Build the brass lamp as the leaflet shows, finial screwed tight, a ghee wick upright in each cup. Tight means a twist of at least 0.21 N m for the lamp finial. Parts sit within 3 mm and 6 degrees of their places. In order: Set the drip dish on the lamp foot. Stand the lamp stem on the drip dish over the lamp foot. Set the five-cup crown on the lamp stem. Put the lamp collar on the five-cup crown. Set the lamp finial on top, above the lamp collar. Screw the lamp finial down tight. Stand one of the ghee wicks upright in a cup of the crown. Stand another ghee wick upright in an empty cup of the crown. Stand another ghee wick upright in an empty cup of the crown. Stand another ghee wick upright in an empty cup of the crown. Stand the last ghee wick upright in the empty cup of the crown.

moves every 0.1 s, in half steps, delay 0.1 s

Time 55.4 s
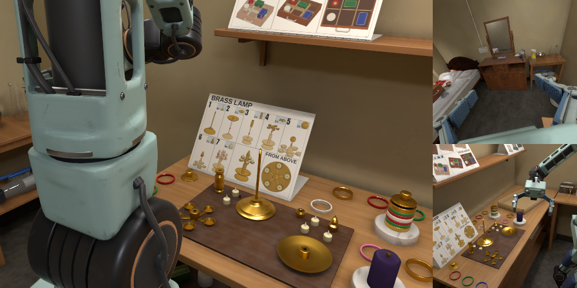C524 R423536416411532532532494595138e475463321

hold
B503502500
B510508500
B520516500
B530523500
B537528500
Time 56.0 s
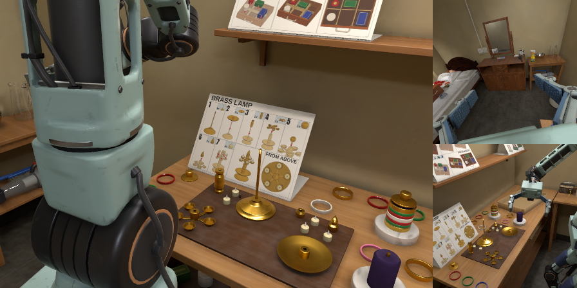C524 R421536422411532532532494595138e473463326

B540532501
B540532501
B538530500
B533526500
B526520500
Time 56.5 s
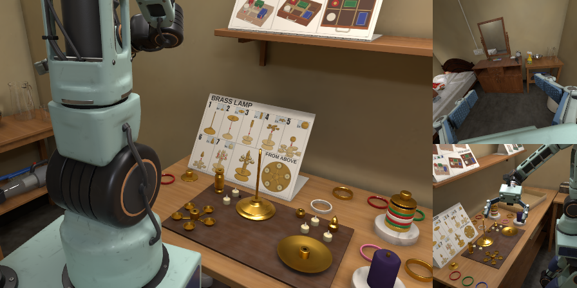C524 R414536446411532532531494595138e465463352

B518514500
B508506500
hold
hold
hold
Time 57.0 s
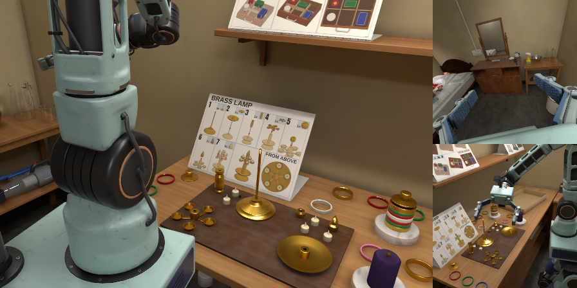C524 R411536456411532531531494595138e462463362

hold
hold
hold
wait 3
R502500501498500499494
R513506500492504497500
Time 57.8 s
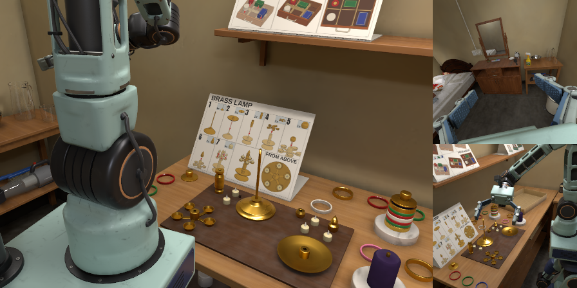C524 R411536456411532532531494595138e462463362

R527512501485508495482
R500500500500500500500
hold
hold
hold
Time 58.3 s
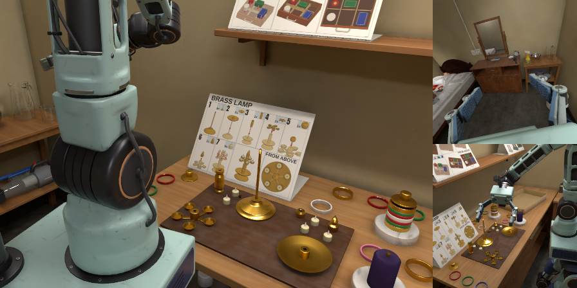C524 R412536456411534532532496595120e462463361

hold
R502502501498500499496
R511514504492504497500
R525528508485508493487
R542546514478512491500
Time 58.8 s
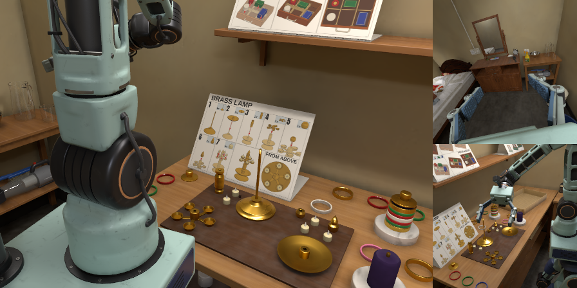C524 R413538456412536532534499594114e462463362

R556560516471518486486
R570570519463522484500
R580576518460528480485
R587576516462532481500
R586570514465532480487
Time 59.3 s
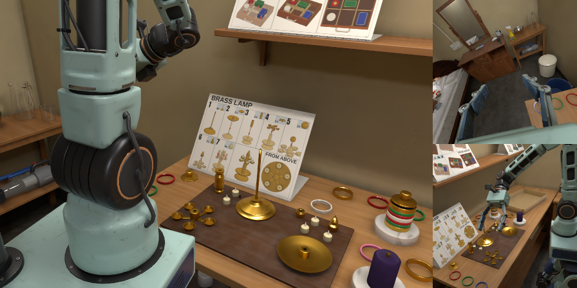C524 R431556461426558534554521582086e466464367

R591568511465534480500
R596566511466538480488
R599562507471540480500
R596554502475540481490
R601552502475542479500
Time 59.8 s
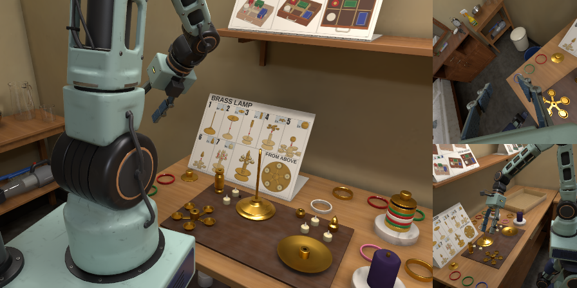C524 R454572463446577534578531554069e470465372

R601548500477544480493
R604542497479546480500
R605536495484546480494
R603530494486546479500
R600526491488546479495
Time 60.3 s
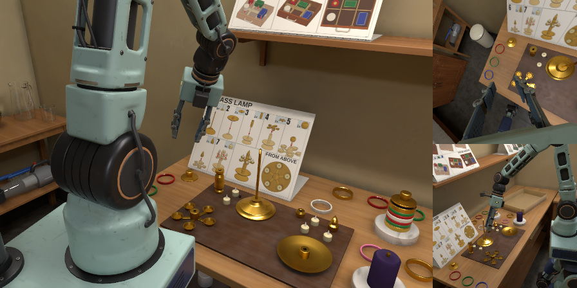C524 R485586462478592534598521507050e472466376

R603522488492548480500
R602518485496548480500
R592512484498542480497
R572506486499534485496
R554502490499526489500
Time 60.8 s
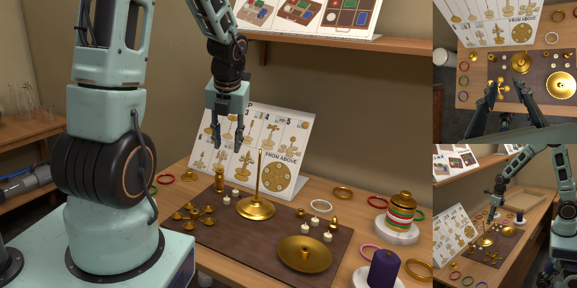C524 R512590459507595532594504466042e473467379

R534502494501518492500
R516502497
R505500497
hold
hold
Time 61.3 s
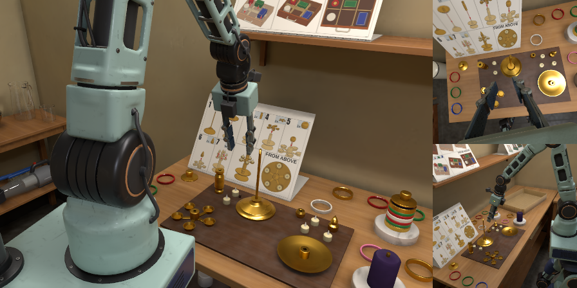C524 R518591458515594531590500455042e472467380

hold
R507502492500502500500
R519508481500504500500
R533520469500506500500
R543534459500508500500
R550546451500508500500
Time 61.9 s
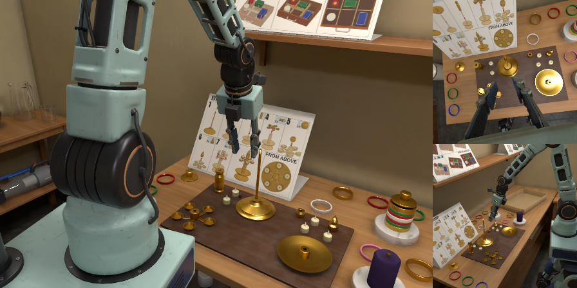C524 R522593454516594530588500453042e474467380

R556552447500510500500
R561558442498512499500
R558558446498510499500
R556558445500510500500
R559560444501510498500
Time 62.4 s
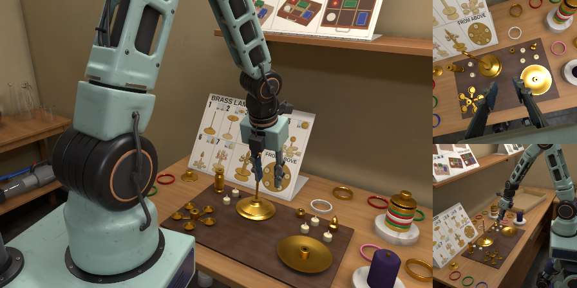C524 R537607439518594528584500445042e486471383

R558560446501510498500
R556562447500510500500
R552564452500510500500
R547568454500508500500
R537564466501506498500
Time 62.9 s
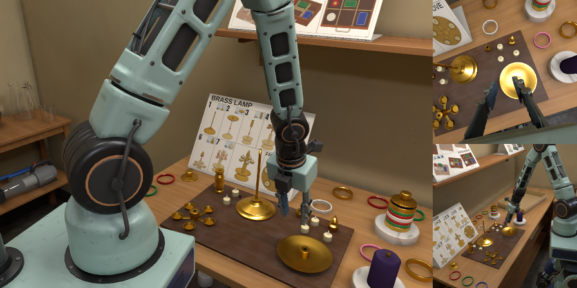C524 R553624424521594526578500437042e509480379

R527558475501504498500
R513542487
R506528496500502500500
R501514498e509510505
Re501502504
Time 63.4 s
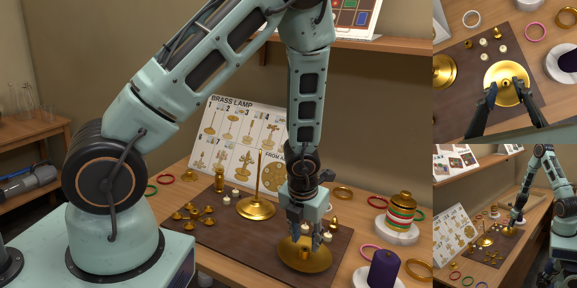C524 R559638419522594526576500435042e524490374

hold
R500500500
hold
hold
hold
R500514500
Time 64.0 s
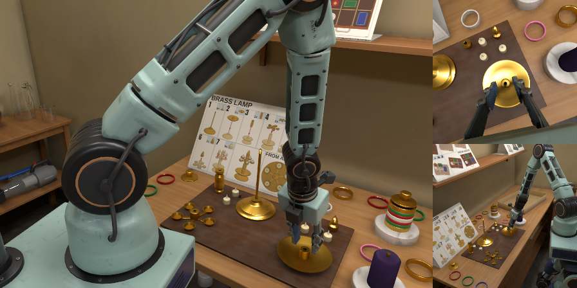C524 R559639419522594525575500434042e524491375

R500526500
R500528500
R498522499
R498512499
hold
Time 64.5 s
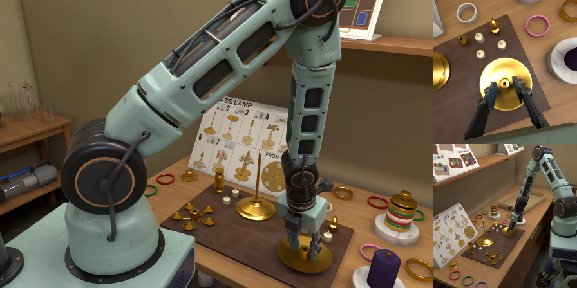C524 R559644419522594525576500434042e528495375

hold
R500500500500500500472
hold
hold
hold
hold
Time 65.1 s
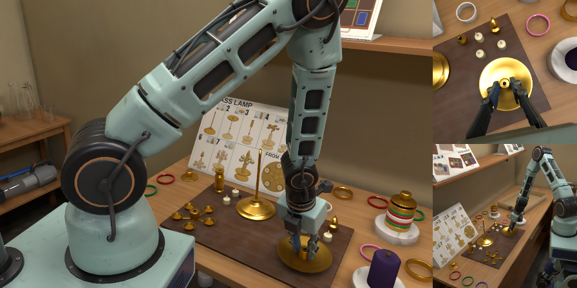C524 R559645419522594525576500434025e529496375

hold
hold
hold
R500484500
R500468500
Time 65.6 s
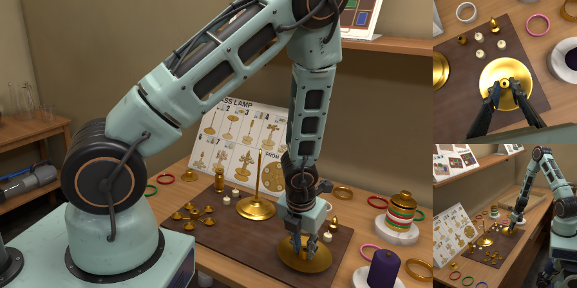C524 R558645419522594525576500434025e529496375

R502450501
R500436500
R500418500
R500404500
R497396503
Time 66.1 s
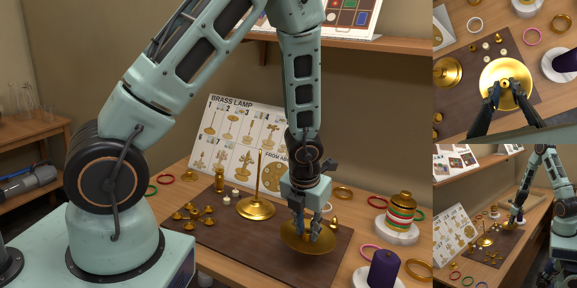C524 R559628419522594526576500435025e517484375

R494394511e403444499
R487398527500498500500e410456499
R479408544500496500500
R471422562501494498500
R465432573501492498500
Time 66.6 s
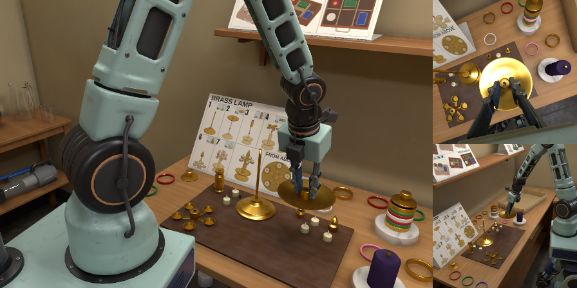C524 R555601426521594526577500436025e492471375

R461446580500492500500
R458452587500492500500
R458460589500490500500
R457464591502490501500
R455472592502490501500
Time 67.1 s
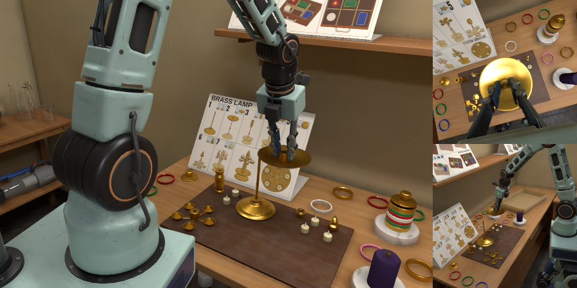C524 R544588449519594527582500443025e482469379

R456484589502492501500e482510542
R462500578502492501500e479514550
R469516561503494499500e484518549
R484524535501496498500e492514537
R494522511e499510523
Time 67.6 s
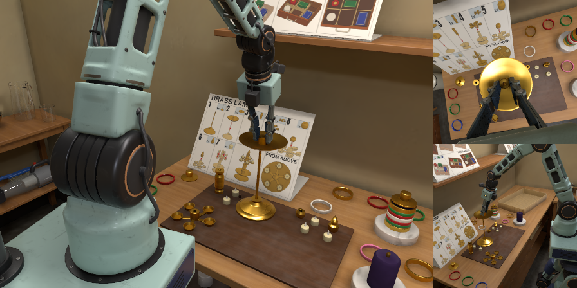C524 R534588469517594529586500448025e477472391

R500514500
hold
hold
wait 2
R497498501
R495500503
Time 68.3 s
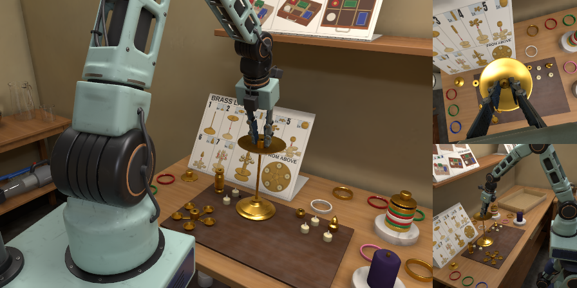C524 R534591470517594529586500449025e477473394

R495502503e493502508
R497506501e492504510
R500508500e495504509
R501508498e496504507
R501506498e496504507
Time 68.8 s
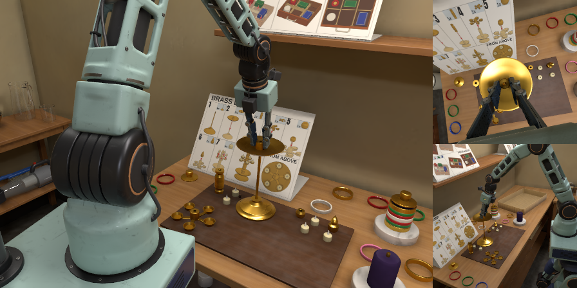C524 R533593471517594529586500449025e476474396

R498508499e497504509
R500506500e497504508
hold
hold
hold
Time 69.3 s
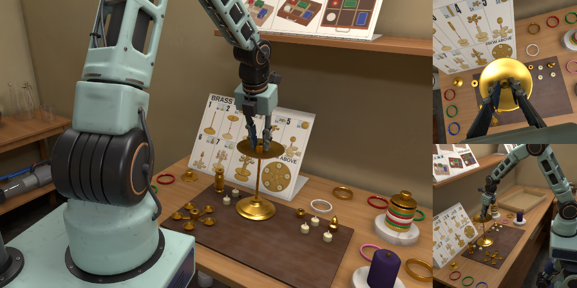C524 R534595470518594529586500449025e475475398

R498514499
R498532499
R499556502
R499570502502500501500
R497580501
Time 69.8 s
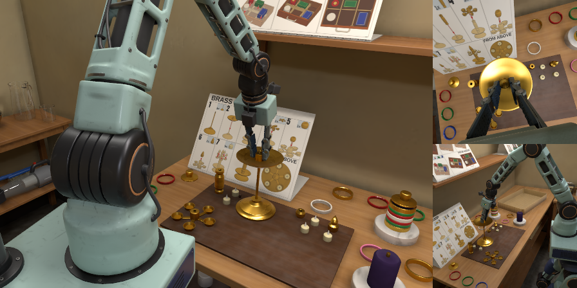C524 R534604470518594529586500449025e477477401

R499580502
R497584501
R497580501
R497570501
R499556502
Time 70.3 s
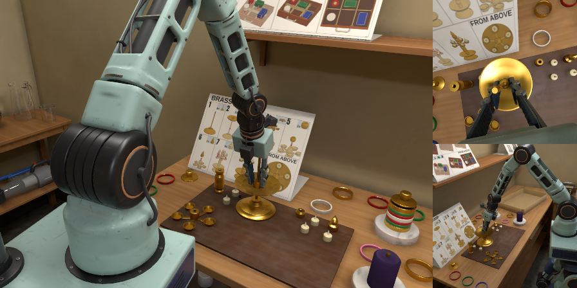C524 R534626470518594529586500449025e488487410

R499538502
R499526502500500500517
R499510502
R497502501
hold
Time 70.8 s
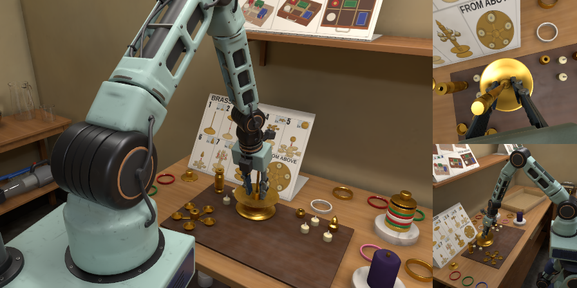C524 R533634471518594529586500449040e494493414

hold
hold
R496486492
R489472484
R476456477500498500500
R461448479500498500503
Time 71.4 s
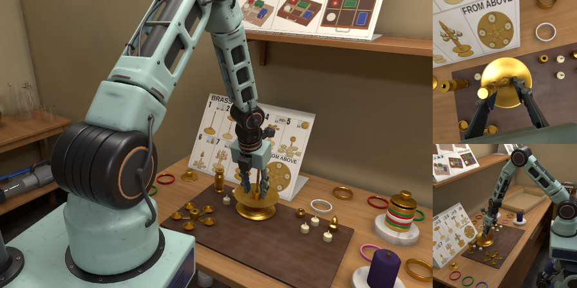C524 R533633470518594529586500449042e492490412

R437452494498494499500
R417468515497492501503
R415484541497490501500
R425494561500488500500
R449498582500488500500e442526542
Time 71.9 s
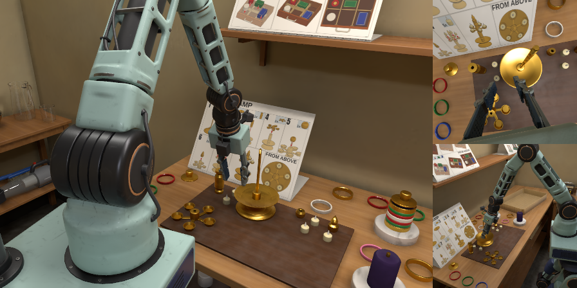C524 R515621471515594530589500454047e476482409

R469500593500488500500
R483502589500490500500
R496506570500492500500
R499510548
R501516528502496501500
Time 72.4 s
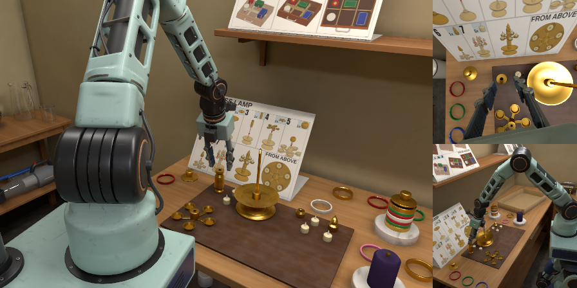C524 R507621493513594531593500463047e466491420

hold
R502502501
hold
hold
hold
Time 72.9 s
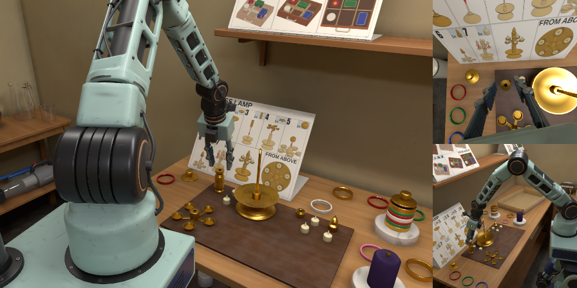C524 R507623496512594532594500465047e467493422

R500516500
R497532501
R497548501
R497554501
R500546500
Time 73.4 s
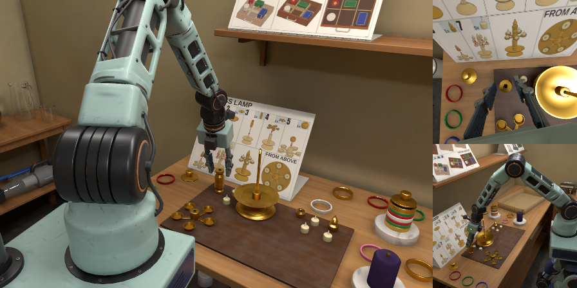C524 R506631496512594531594500465047e469497425

R500528500
R500514500
hold
hold
R500500500500500500472
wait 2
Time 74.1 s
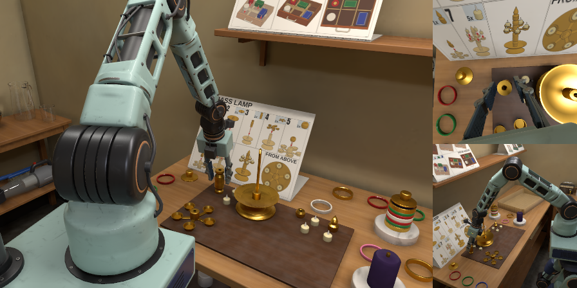C524 R506637496512594532594500465047e471501428

hold
hold
hold
hold
hold
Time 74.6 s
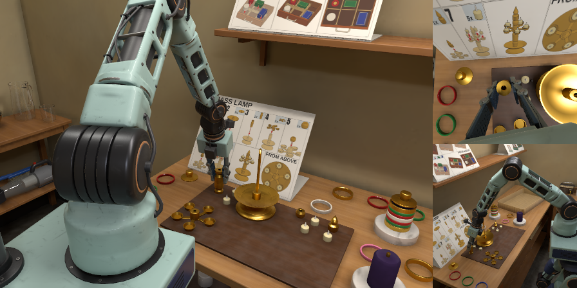C524 R506637496512594532594500465030e471501428

hold
hold
R500486500
R500468500
R500448500
R498436499
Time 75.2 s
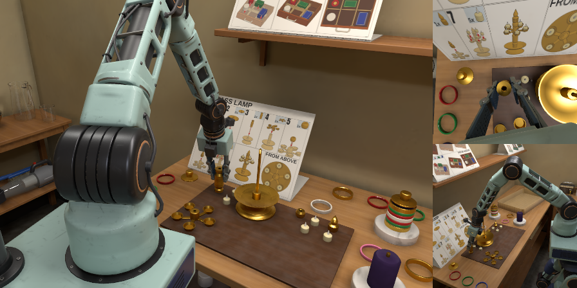C524 R506634496512594531594500465029e470499427

R500422500
R503410499
R509402492500502500500e478454457
R518398485500504500500e487452451
R533408471500506500500
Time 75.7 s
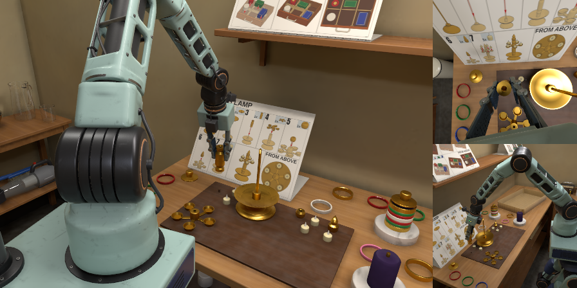C524 R507613496512594532593500464029e463488418

R547418461500508500500
R558426452500510500500
R564434446501512498500
R566442442501512498500
R565446444500512500500
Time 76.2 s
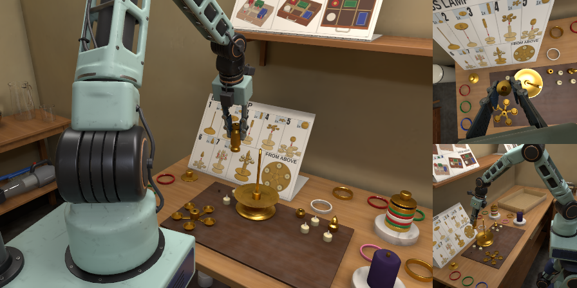C524 R520592485514594531590500457029e464478404

R561456451498510499500
R552468458498508499500
R532488473500506500500
R518504483
hold
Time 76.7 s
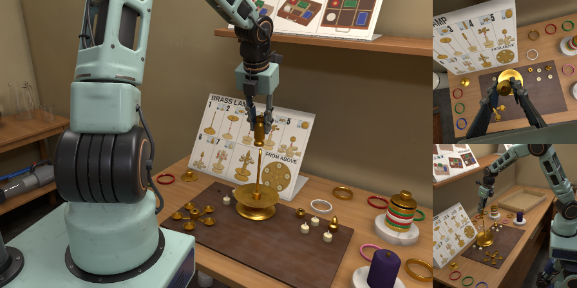C524 R534582473517594529586500449029e468474397

hold
R500496500
R500496500500502500500
hold
hold
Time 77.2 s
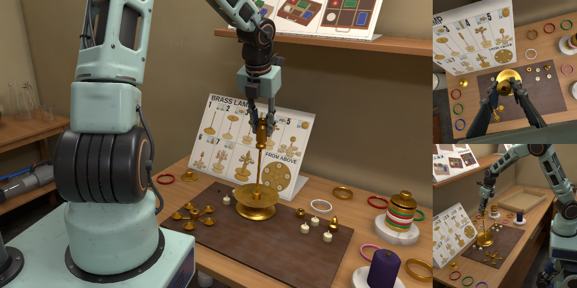C524 R535583472517594529586500449029e468474397

hold
R500500500
R500506500
R500508500
R498508499
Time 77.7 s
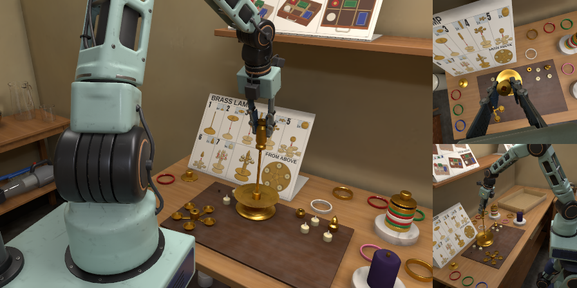C524 R535584472517594529586500448029e468474398

R498506499
R498508499
R500494500
hold
hold
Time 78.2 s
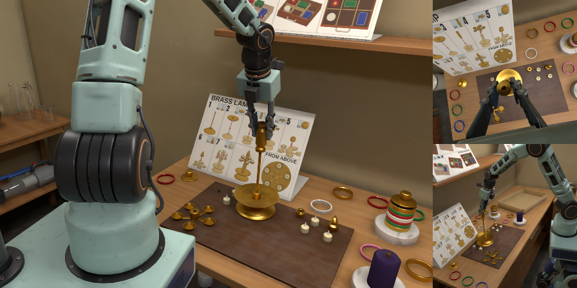C524 R535585472517594529586500448029e468475399

hold
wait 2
R500494500
R500490500
R500490500
hold
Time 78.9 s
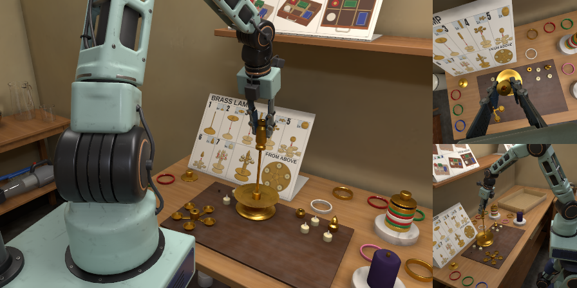C524 R535584472517594529586500448029e468474398

hold
hold
R499496497
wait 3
R500500500
R501504498
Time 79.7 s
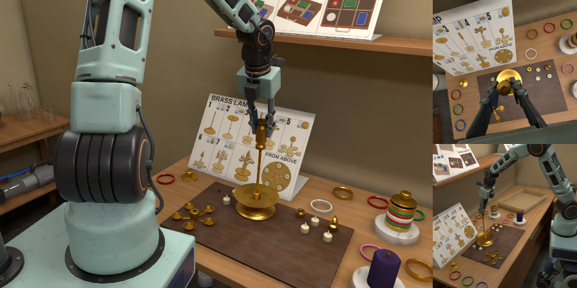C524 R534584472517594529586500448029e468474398

R501506498
R501506498
R498506499
R498506499
hold
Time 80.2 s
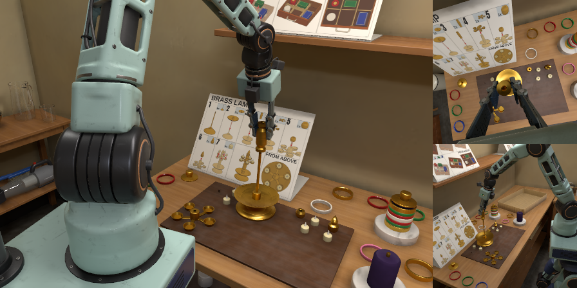C524 R535586472517594529586500448029e468475399

R500500500
R500498500
hold
hold
hold
R500510500
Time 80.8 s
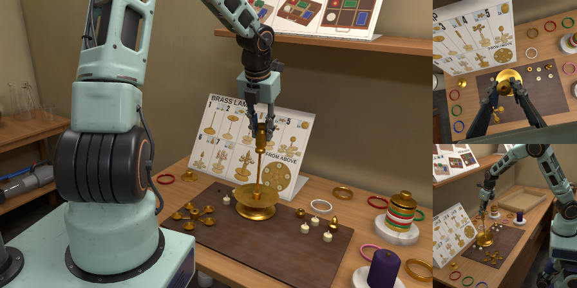C524 R535587472517594529586500448029e469475399

R500526500
R498546499
R498558499
R500566500
R500572500
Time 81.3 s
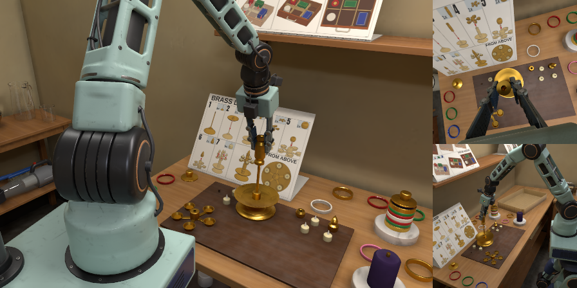C524 R535598472517594529586500448029e471478403

R500572500
R500566500
R500558500
R500544500
R500528500
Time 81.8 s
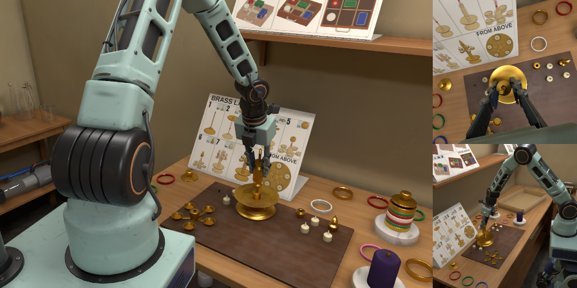C524 R535617472517594529586500448029e479485411

R500520500500500500518
R500510500
hold
hold
hold
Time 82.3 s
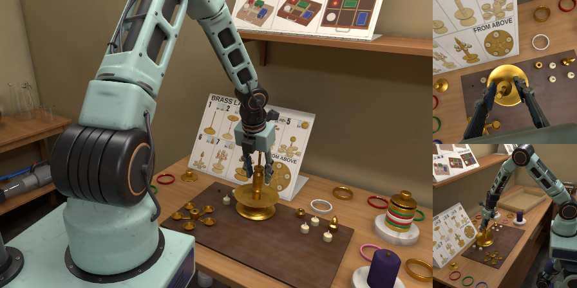C524 R535621472518594529586500448047e481487413

hold
R492494487
R482484473500498500500
R470476456500496500500
R460474442498492499497
R446480434496484501500
